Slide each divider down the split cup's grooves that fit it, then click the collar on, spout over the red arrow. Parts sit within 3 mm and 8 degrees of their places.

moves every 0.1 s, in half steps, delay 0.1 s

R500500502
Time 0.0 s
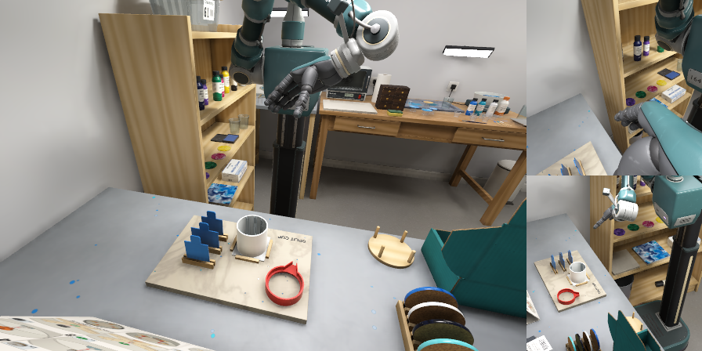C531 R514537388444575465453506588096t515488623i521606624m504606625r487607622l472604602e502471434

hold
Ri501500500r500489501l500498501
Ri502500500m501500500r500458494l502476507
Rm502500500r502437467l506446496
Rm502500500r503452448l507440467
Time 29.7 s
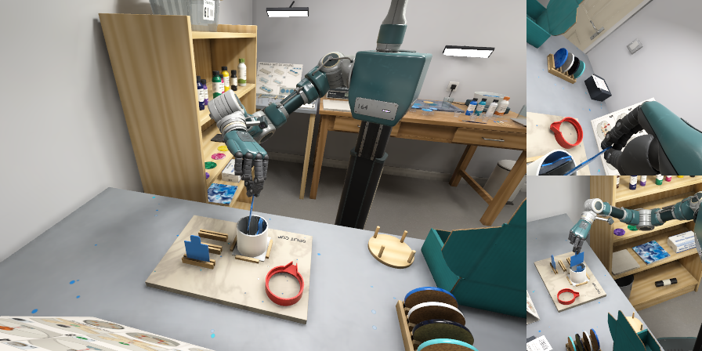C531 R498578364501590456555463425000t515543624i525551625m507549624r490543556l478542551e501579472

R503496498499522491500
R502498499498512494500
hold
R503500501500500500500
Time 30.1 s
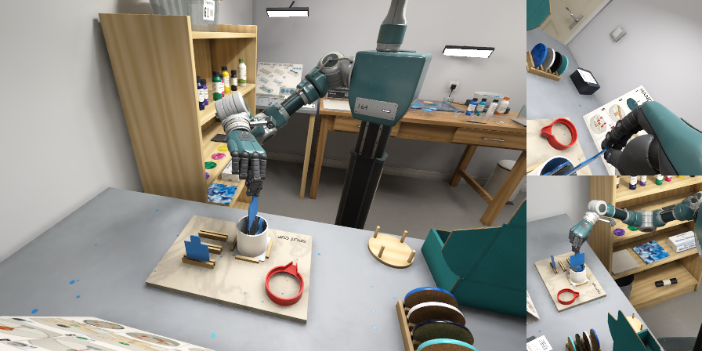C531 R497578364501590455542459419000t515543624i524551625m507549624r490543556l478542551e502582474

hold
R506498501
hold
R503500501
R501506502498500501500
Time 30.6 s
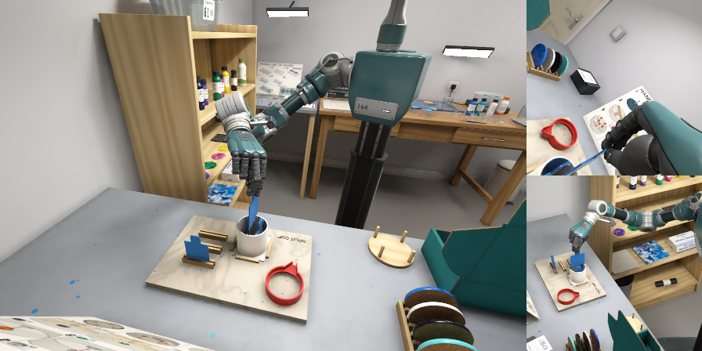C531 R498578364501590456542460419000t515543624i524551625m507549624r490543556l478542551e503582474

R500508504497500502500
R502508506496500500500
R502508503496498500500
R503510501
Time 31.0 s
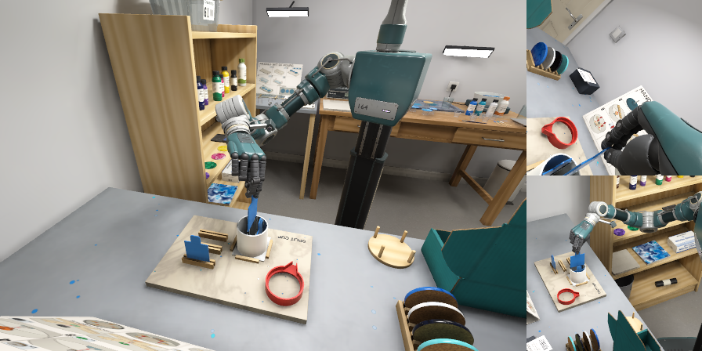C531 R497580365500588453542458420000t515543624i524551625m507549624r490543556l478542551e503583476

R503510501
R503508501
R503508501
R503508501
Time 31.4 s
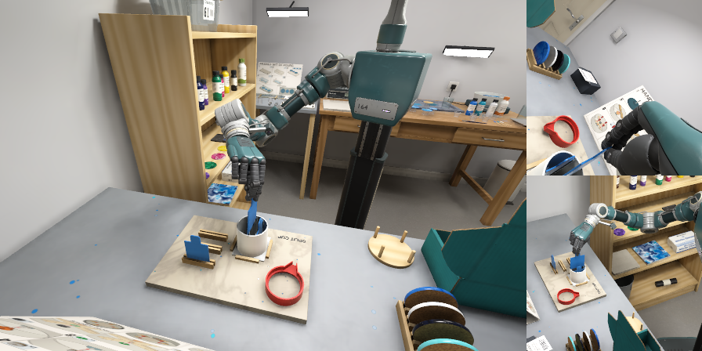C531 R497582365500588453543457421000t515543624i524551625m507549624r490543556l478542551e504584477

R504512500
R504512500
R503508501t504514494i496489495
R503504501
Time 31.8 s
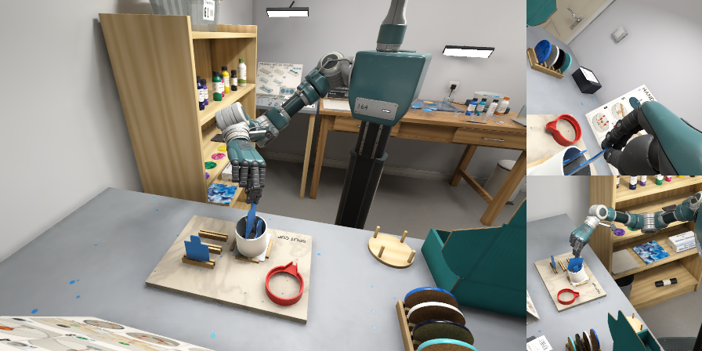C531 R497584365500588453543457421000t515543624i524551625m507549624r490543556l478542551e504585477

hold
hold
R503500505
R505500511
R506498513
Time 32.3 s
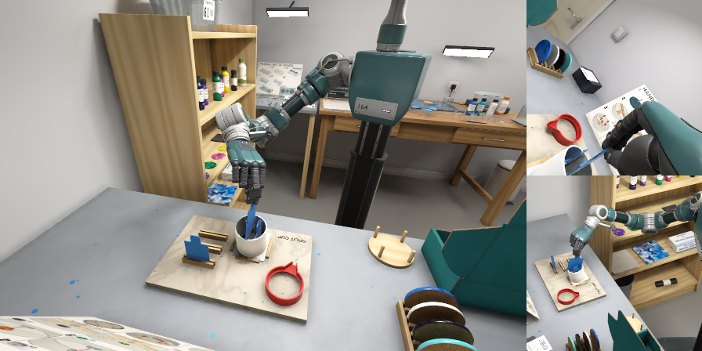C531 R497584365500588453543457421000t515542624i523551625m507549624r490543556l478542551e505585478

R508496512
R503492505507502500500
R501490497513502499500
R498486489517500496500
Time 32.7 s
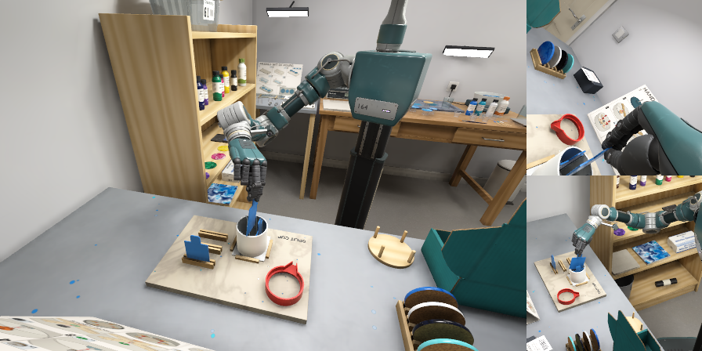C531 R498584367500589454543459420000t515542624i523551625m507549624r490543556l478542551e504585479

R499486487517500496500
R500486488515502498500
R502490492512502497500
hold
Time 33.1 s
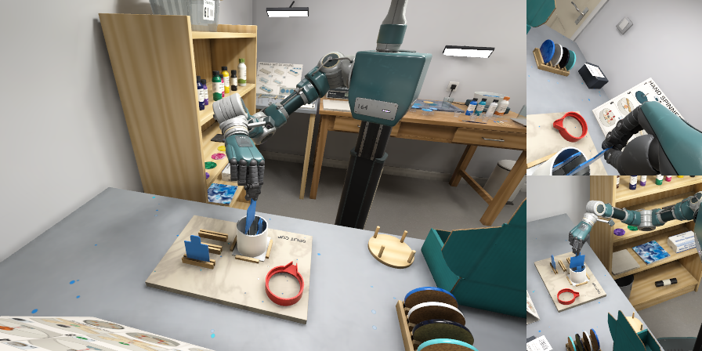C531 R497582365502593464542467416000t515542624i523551625m507549624r490543556l478542551e501580473

hold
hold
R503498501
hold
R504500500503496498500
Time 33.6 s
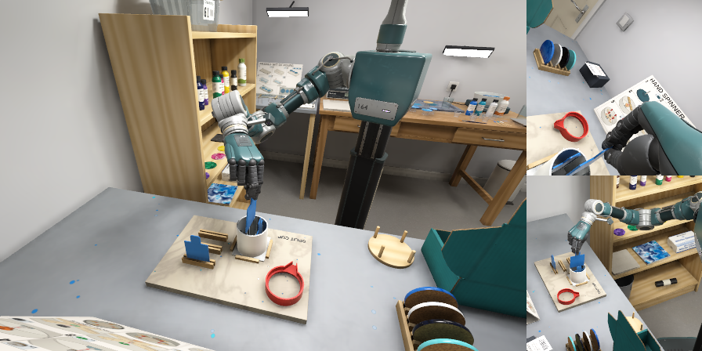C531 R497581365503595468541469414000t515542624i523551625m507549624r490543556l478542551e501578471

R504500500504494495500
R503500498506494494500
R502500499505494497500
R503500501503496498500
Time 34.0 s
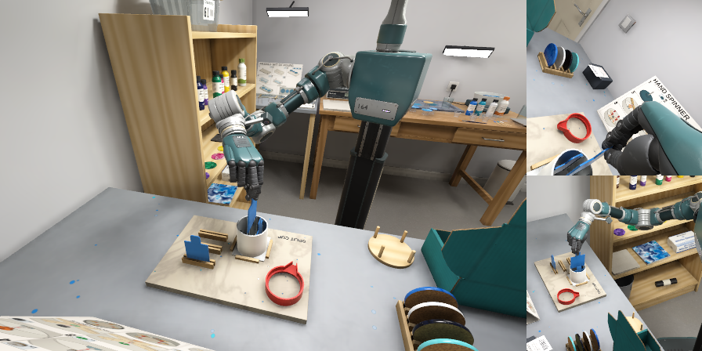C531 R497581365507595470543470415000t515542624i523551625m507549624r490543556l478542551e501577470

Rt503514495
hold
hold
R503500501
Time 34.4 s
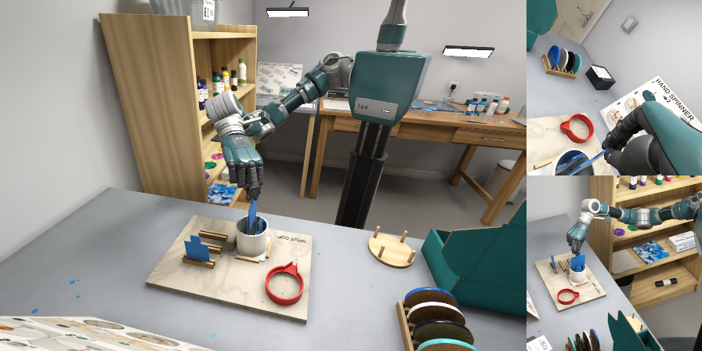C531 R497581365508596472544471415000t515542624i523551625m507549624r490543556l478542551e500577469

R503504501
R503508501502500499500
R503508498
R503506498502500499500
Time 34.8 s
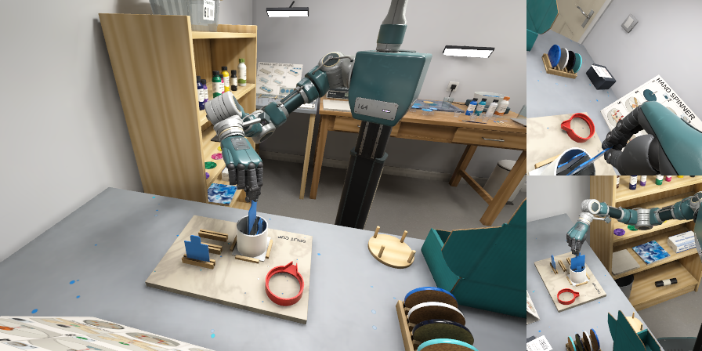C531 R497582365509596473544472415000t515542624i523551625m507549624r490543556l478542551e501577469

R503506498503500501500
R503506498504500500500
R502506496504500500500
R502506496504500500500
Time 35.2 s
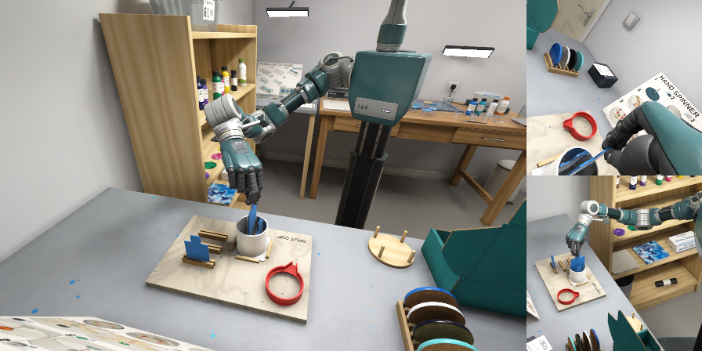C531 R497584364510596475544473414000t515542624i523551625m507549624r490543556l478542551e501577468

R501506497
R502504499503500501500
hold
R503500501
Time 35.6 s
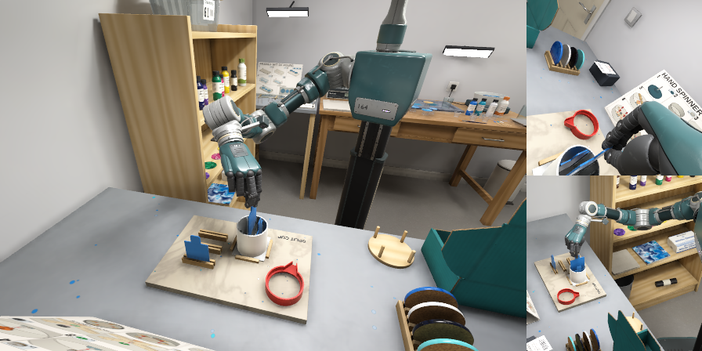C531 R497585363510597477544475414000t515542624i523551625m507549624r490543556l478542551e501576467

R503500501
hold
R503506501
R503516501
R503528501
R503536501
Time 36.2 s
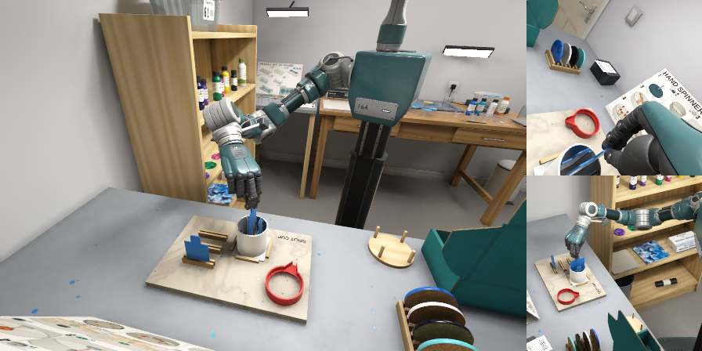C531 R497587363510597477544475413000t515542624i523551625m507549624r490543556l478542551e501577467

R504540500
R506540501
R504534502
R503526501
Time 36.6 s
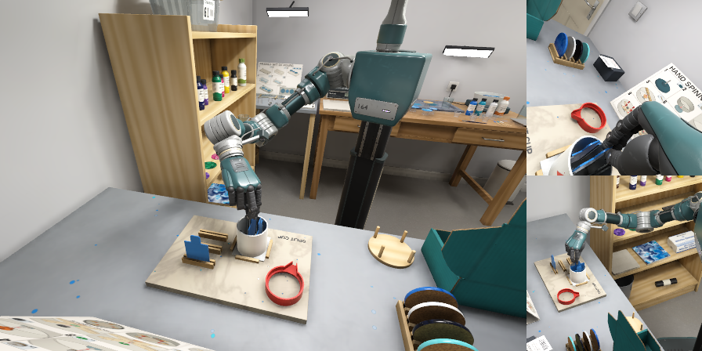C531 R497594363510597477544475413000t515542624i523551625m507549624r490543556l478542551e503580468

R503516501
hold
R503502501
hold
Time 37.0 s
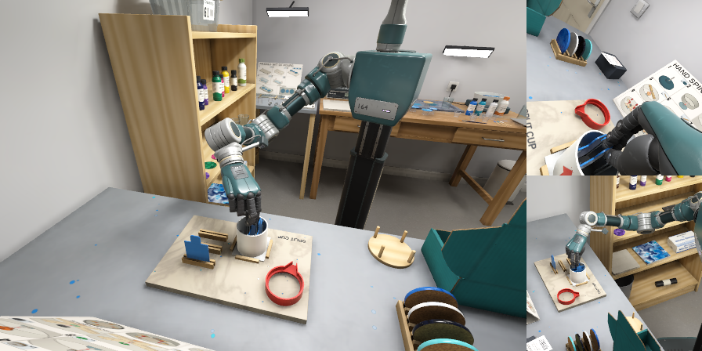C531 R497599363510597477544475414000t515542624i523551625m507549624r490543556l478542551e504581469

hold
Rt501507498i499494498m499497499
R502498499t499500500i500499500m500499500
R502496499t500499500i500501500m500501500
R499490498t500499500i499502500m500502500
R498472497500502500500t500498499i499502499m500503499
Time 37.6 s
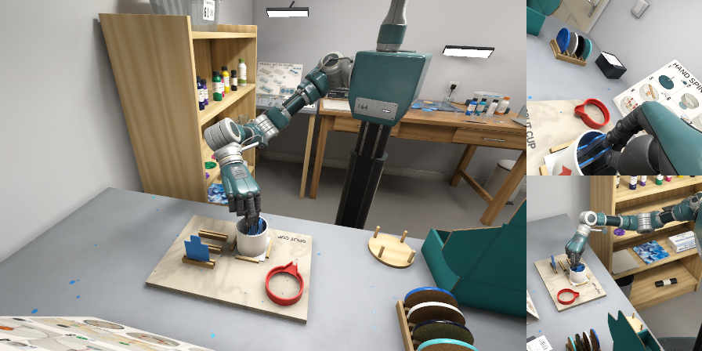C531 R497599363510597477544475413000t515540624i524552626m507550624r490543556l478542551e504581468

R493458497501506502500t500498500i499502500m500503500
R480464491502516511500t500491500i500509499m501510500r500500503l500499503
R468478483504526517500m500510501r500499504
R461492480504530521500t500494500i501506500r500498507l501498506
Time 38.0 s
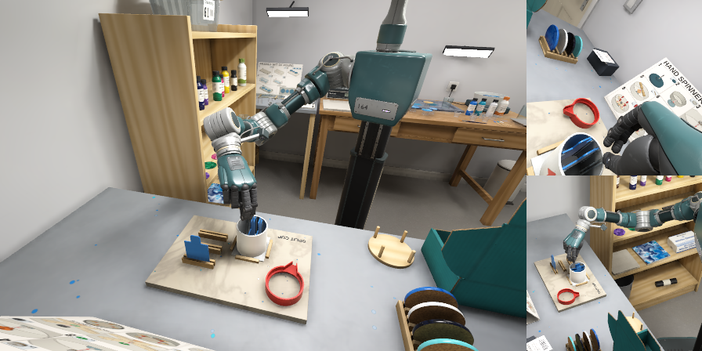C531 R493592362503597478538478410008t515535624i523558625m507558624r490542558l478541552e502578467

R460500478505532523500l500499503
R461502480505534523500r500500503l500500503
R463502479505534523500r500500502l500500502
R462502477503532524500r500500502
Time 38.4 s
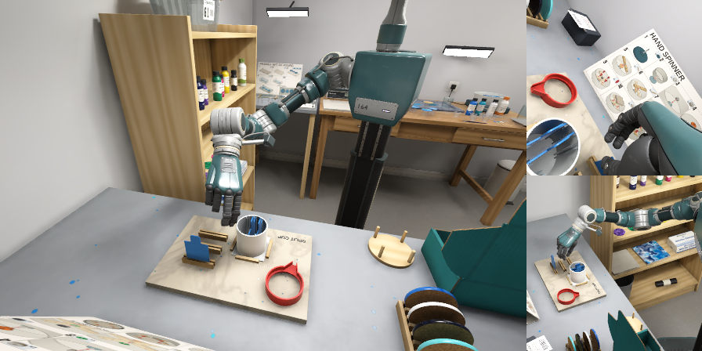C531 R484593358486598483520486403016t515531624i524562625m507562625r490541563l478540557e501576465

R460502478503532524500
R460504478505534523500r500500502l501500501
R462506477505532523500
R465520479504528521500
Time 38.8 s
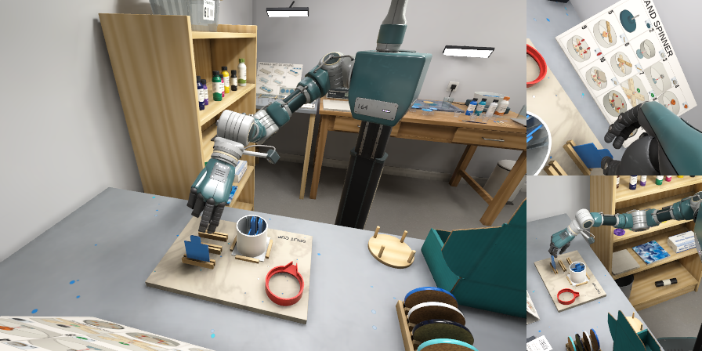C531 R473594353465594494495491400016t515531624i524562625m507562625r490541566l479540559e503574459

R471532485504524517500l500499501
R486538492502514511500
R496534498
R504522502
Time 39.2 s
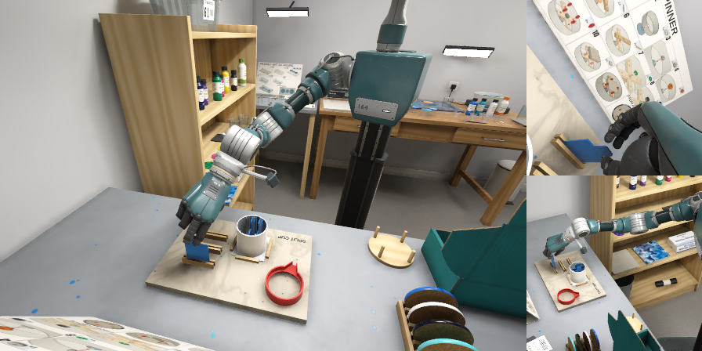C531 R467600350456590501482493402016t515531624i524562625m507562625r490541566l479539560e506574453

hold
R503500501500500500500
hold
hold
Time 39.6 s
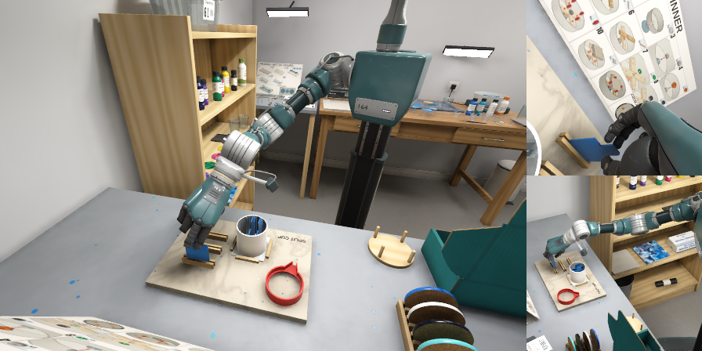C531 R467602350456590501482493402016t515531624i524562625m507562625r490541566l479539560e507576454

Rt500502500i500497500m500498500
Rt500504500i500495500m500496500
Rt500504500i500495500m500496500
Rt500504500i500494500m500496500
Rt500504500i500494500m500496500
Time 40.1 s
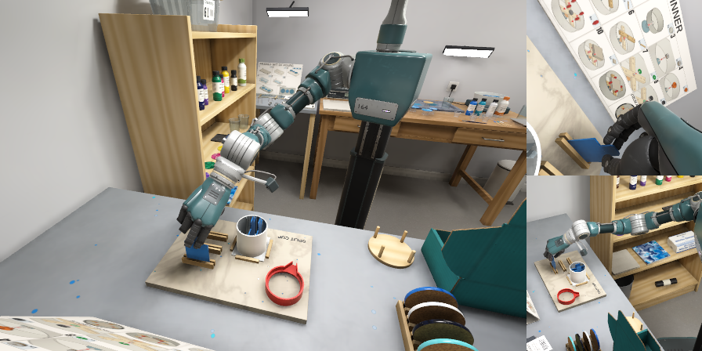C531 R467602350456590501482493402009t515534624i524558626m507559625r490541566l479539560e507575454

Rt500504500i500494499m500496500
Rt500504500m500495500
Rt500499500i499499500m500495500
Rt501505498i498497499m499499499r500500499l500500499
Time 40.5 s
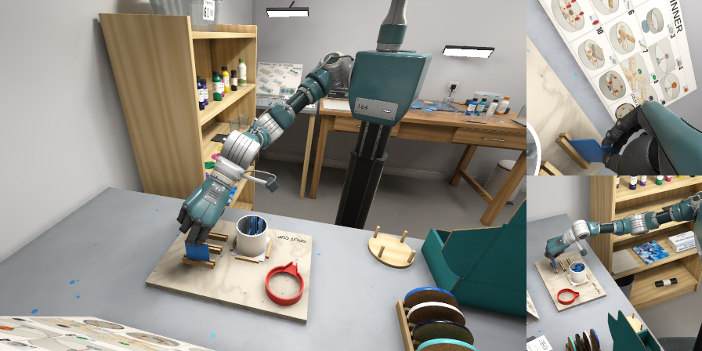C531 R467602350456590501482493402001t515538625i525552625m507554625r490541566l479539560e507575454

Rt502512496i498494498m499498498r500500497l501500498
R503494501t502518493i498492496m499496496l501500497
R506478501500498500500t502516494m500495497r500500497
R507458503500494500500i498491496m500494497r500500497l501500497
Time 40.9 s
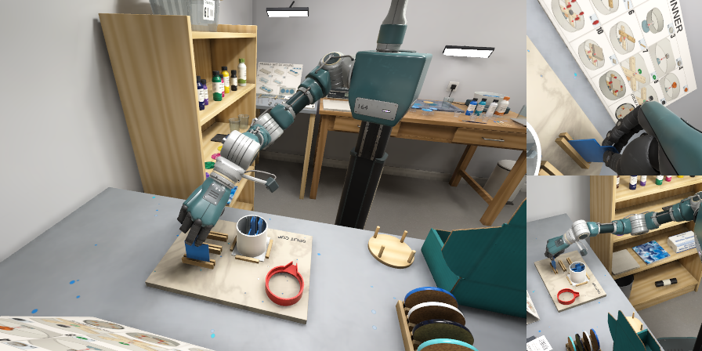C531 R467602350456590501482493402000t515539624i524552625m506553624r490540564l479539558e507575454

R512446507498482501500t501514495r500500497
R515444512497470499500r500500497l500500498
R516448514499462498500i498491497r500500497l500500498
R516454514499460498500
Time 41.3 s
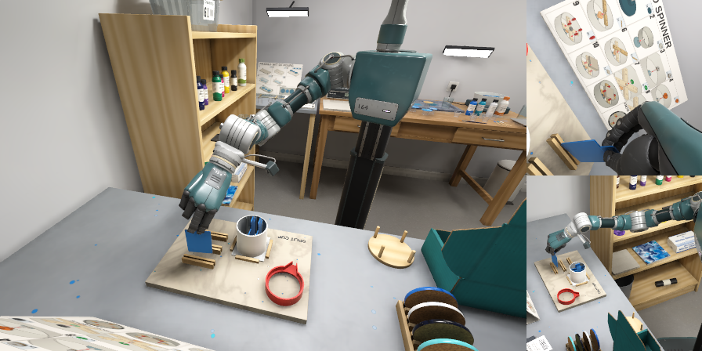C531 R469592351456590495494492401000t515540624i524552625m507553624r491540561l479539555e503573456

R517458513499460498500r499501497l500501498
R518458513499462498500
R520462513499462498500
R521468515499460498500i497493497r500501499l500501499
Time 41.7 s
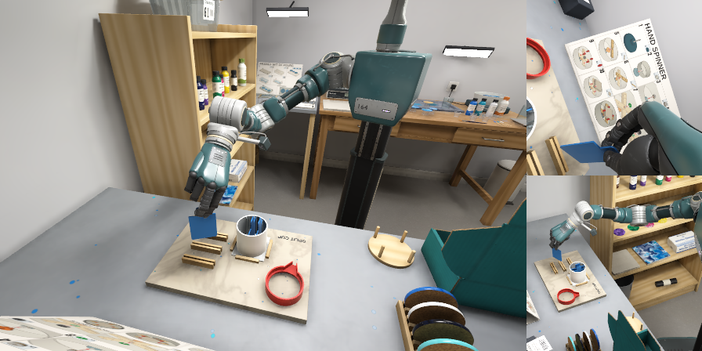C531 R472583353460590482523490403000t515539624i524551625m507553624r490541557l479540552e499569461

R522474517499460498500
R522480517497460499500
R525486517497462499500i498492497r500502499l500501499
R526490519499462498500
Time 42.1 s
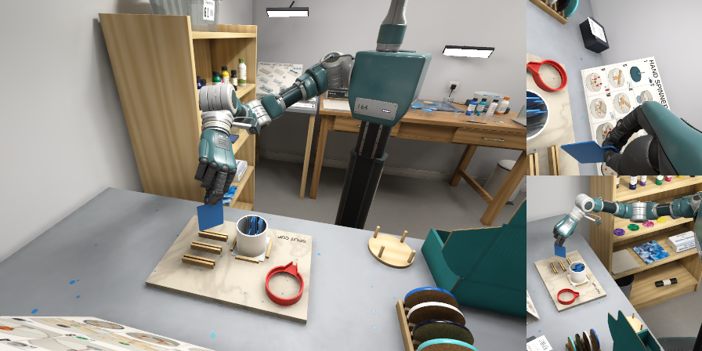C531 R477577356468590469550488414000t514540624i523551625m507553624r490542556l478541551e496567464

R529494519500460500500
R529496519500460500500
R529498519499460498500
R529500519499460498500
